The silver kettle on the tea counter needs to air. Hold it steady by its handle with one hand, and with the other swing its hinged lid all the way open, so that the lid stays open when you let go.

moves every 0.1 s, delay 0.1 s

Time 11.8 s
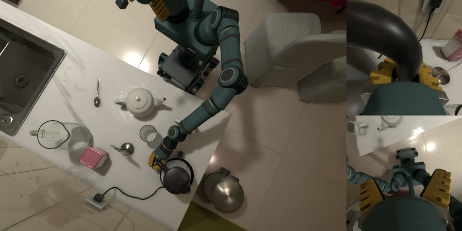C581 R480651363500600500419500559087e471644437 L477753231442534426421500562000e561701319

hold
hold
hold
hold
hold
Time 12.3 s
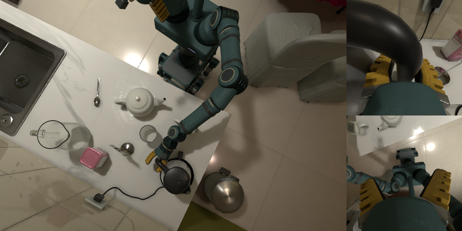C581 R480651363500600500419500559087e471644437 L477753231442534426421500562040e561701319

L503501503
L506501507
L509502511
L511503514
L510503512
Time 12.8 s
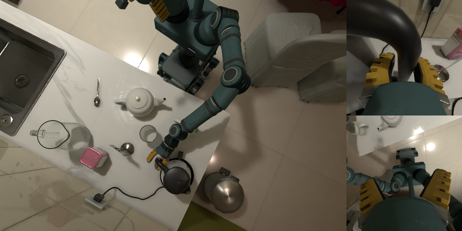C581 R480651363500600500419500559087e471644437 L479754234442535426421500562040e566699320

L508502508
hold
L501501501
L500500500
L500500500500500500470
hold
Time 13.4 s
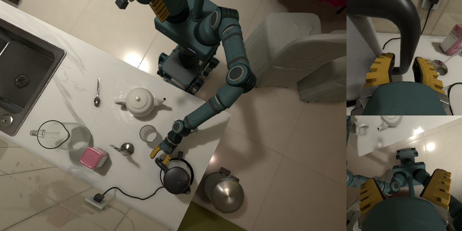C581 R480651363500600500419500559087e471644437 L482755238442534426421500562040e569699320

hold
hold
hold
hold
hold
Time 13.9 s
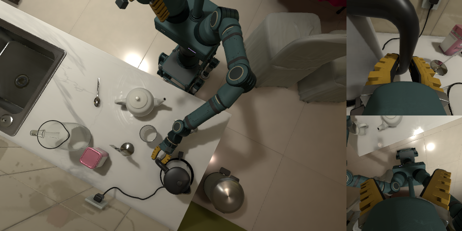C581 R480651363500600500419500559087e471644437 L482755238442534426421500562021e569699320

hold
L499500501
L498499503
L496499505
L495499507500500500500
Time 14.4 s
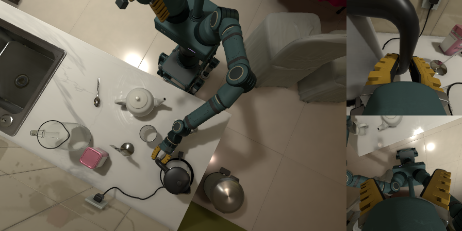C581 R480651363500600500419500559087e471644437 L482755238442534426421500561021e568698320

L493498510
L492498511501501501500
L492498510
L494499507
hold
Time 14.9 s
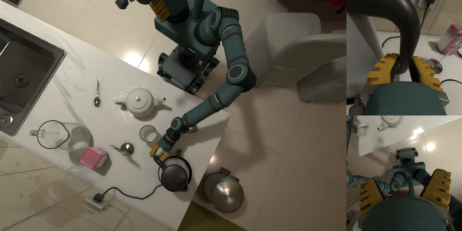C581 R480651363500600500419500559087e471644437 L479755242442535427421498562021e568697321

L499499501
hold
hold
R500503497499500501461 L500499500499500500522
R501506492497499501500
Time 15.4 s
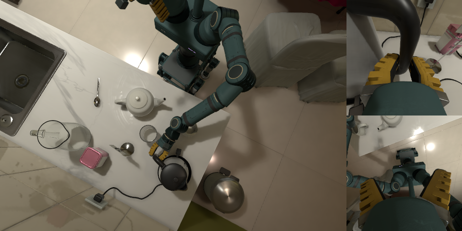C581 R480652363500600500419500559087e471644436 L479755242442535427421498562021e568697321

R503512484495499503500 L500500500
R504517477493499504500
R505524469491498505500
R505527464489498506500
R506530460487498507500 L502498502
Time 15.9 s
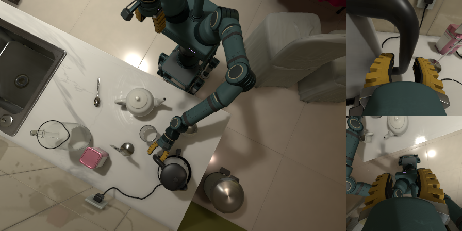C581 R482660352494599488418501557050e472645434 L479754242442534426421499562042e568697321

R506531459486498507500 L505494505500501500500
R506533457486497507500 L509488509500502500500
R506534456486497508500 L513483512500503499500
R506533456486497508500 L515475513500504499500
R505532457485498508500 L516468512501504500500
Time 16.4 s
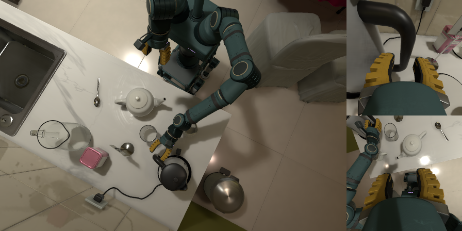C581 R485678329482592465415503553050e474647426 L483749246440534428423499564042e574689325

R504533457485498507500 L517462508501505500500
R505533456486497507500 L518459503500505499500
R504533455486497508500 L521459497500506499500
R504533456485497508500 L522460491500506500460
R503534456485497507500 L524464484500505500460
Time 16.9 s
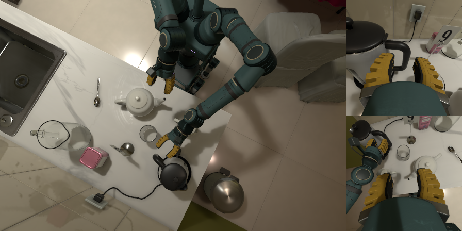C581 R487695306472577442412504548050e480651414 L493728248434536434430500571042e584678334

R503534456486497507500 L526467478500505500460
R501533455486498508500 L528474472500506500500
R501533455485498508500 L529479468500506499477e510516492
R501535455485497508500 L530484465500506499500e503519489
R499534456486497508500 L527487464500506500500
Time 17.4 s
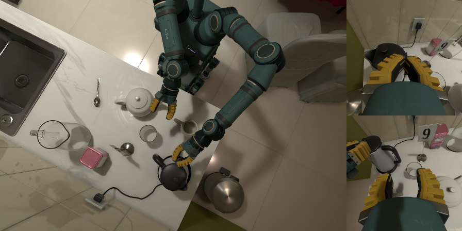C581 R488713283466556424410504543050e492663397 L508713235428537441437500578000e590684332

R496532458486498507500e528537467 L524493463500505500500
R496530459486498507500e524540467 L521496462500505500500
R496528462488498507500e518542470 L516500465500504500500
R495525466489498506500 L510501470500503500500
R494521472490498505500 L506501479500502500500
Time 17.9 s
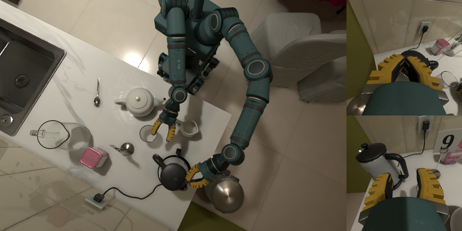C581 R487730261464533413408501539050e503684381 L519711216423537449445500583000e579700321

R494516478491498504500 L503501487500501500500
R495511485494499503500 L502500494
R497507490496499502500
R498502495 L500499499
R499500499
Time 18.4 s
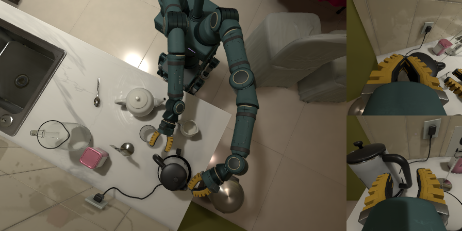C581 R484737252465521409407500536050e502695375 L521711211422537450446500584000e572705318

hold
hold
R498504497 L499502497498500502500
R495508493 L497506495496500504500
R492512488 L496510492495500506500
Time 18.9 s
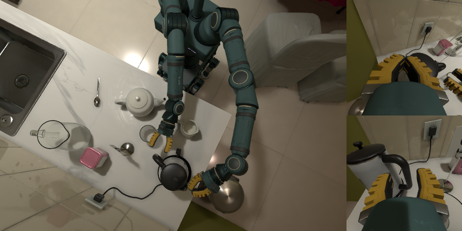C581 R484738252465521409407500536050e501697374 L520712211421535449446501584000e572707318

R491512484 L495512491494500507500
R491511483 L494515492493501508500
R492508483 L494515494493501509500
R495505487 L495516497493500509500
R497503492500500500460 L496516499493500508500
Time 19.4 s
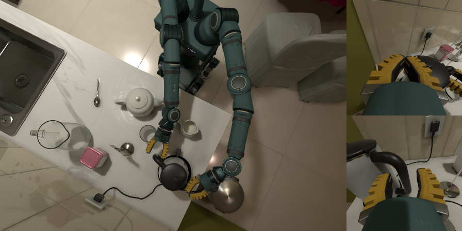C581 R479743244465521409407500536050e496712369 L517719207417518447447503585000e573717316

R499500496500500500460 L496514501494500508500
R499500499500500500460 L496513502494500507500
L497509503496500505500
R500499500499500500461 L498505503497500503500
L499503502
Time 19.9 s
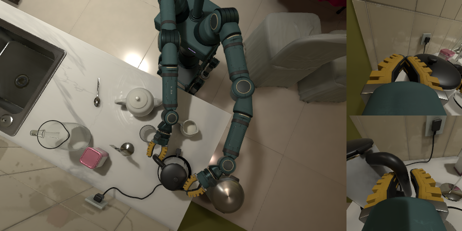C581 R479744242465521409407500536022e496714369 L515725208416502446446505584000e578725316

hold
hold
hold
hold
hold
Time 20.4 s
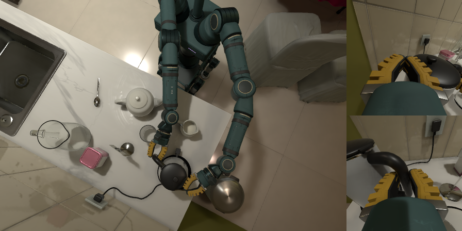C581 R479744242465521409407500536021e496714369 L515725208416501446446506584000e579725316

hold
hold
R500499499
R500499498
hold
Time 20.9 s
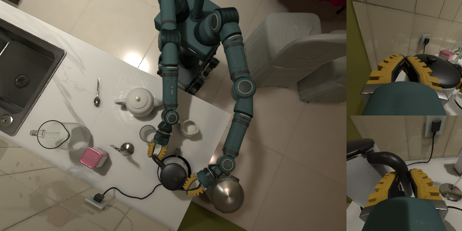C581 R479744242464521409407499536020e496715369 L515725208416501446446506584000e579725316

hold
hold
R502499497 L495502504501500501500
R504499496 L491502507502500502500
R505499496 L491503507504501504500
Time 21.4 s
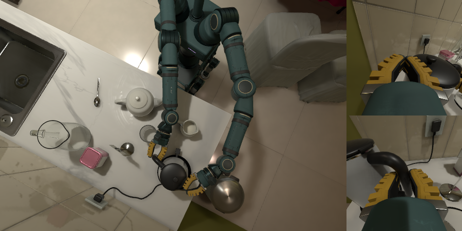C581 R479744242464521409407499537020e495716369 L514725209416500445445504584000e581725316

R505499496 L493504505506501506500
L493503504509501508500
L494502502511501509500
L494502501509501508500
R507499499 L494502500505500505500
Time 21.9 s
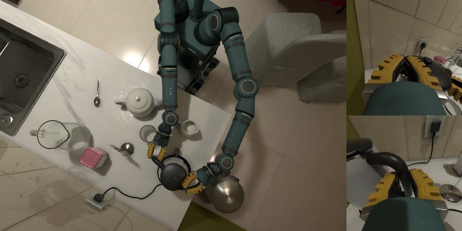C581 R478744241463521409407499537020e495718368 L514724210416497446446487584000e582726316

R505499500 L497504499499500499500
R503499502 L498505497494500493500
R502499502500499499500 L498504498492500491500
L497501499493500492500
R500499499 L497496501496499495500
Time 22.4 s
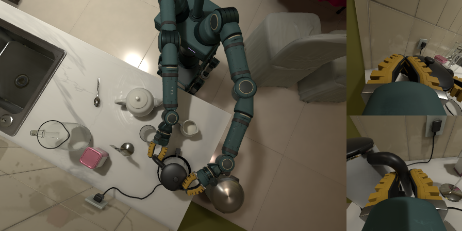C581 R479744242464521409407499536020e495715369 L514725209415499447447497585000e580725316

L496489502499499497500
L495481504501500497500
L493477505502500496500
L490475507503500496500
L488476509503500496500
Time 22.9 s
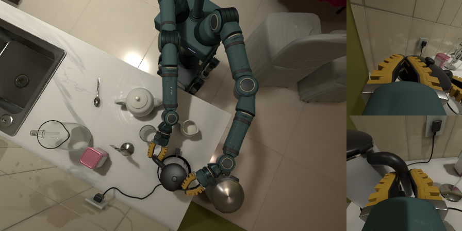C581 R479744242464521409407499536020e495715369 L513717210416504446446501584000e580717317

R501499500 L486477512502500497500
L484478514
L483482515
R501499500 L482485517
L483486517
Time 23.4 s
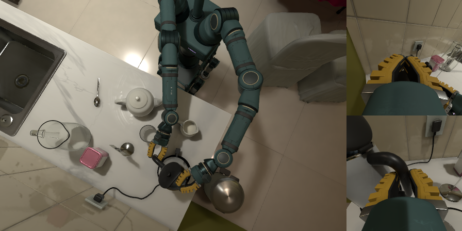C581 R479744242464521409407499536020e495715369 L505706217416508447446500584000e582706320

L485488516
L488492513
L492495509
L496497504
hold
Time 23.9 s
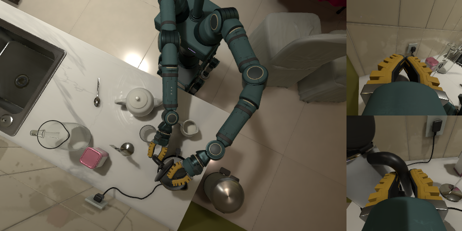C581 R479744242464521409407499536020e495715369 L499702223416508446446500584000e584702321

hold
hold
hold
R500499501
hold
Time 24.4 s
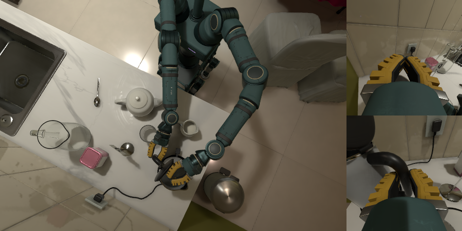C581 R479744242464521409407499536020e495715369 L499702223416508446446500584000e584702321

R501499501
hold
hold
hold
R500499500499500499537 L500497500
